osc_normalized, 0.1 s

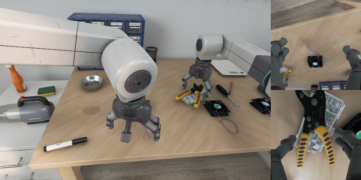R 852 -373 50, 6 -9 -99, -68 -73 2, 83, tips 0 -51 146, 12 47 147, -12 51 147. L 590 -50 118, 23 -8 -97, 29 96 -1, 119, tips 0 68 145, 12 -68 146, -12 -67 147. Camera 313 -12 465, 80 -11 -59, -10 -99 4

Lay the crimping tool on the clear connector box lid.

[-0.014, 0.002, 0.107, 0.000, 0.000, 0.000, -0.54, 0.000, 0.000, 0.000, 0.000, 0.000, 0.000, 0.000, 0.000, 0.000, 0.000, 0.000, 0.000, 0.000, 0.000, 0.000, -0.88, 0.000, 0.000, 0.000, 0.000, 0.000, 0.000, 0.000, 0.000, 0.000]
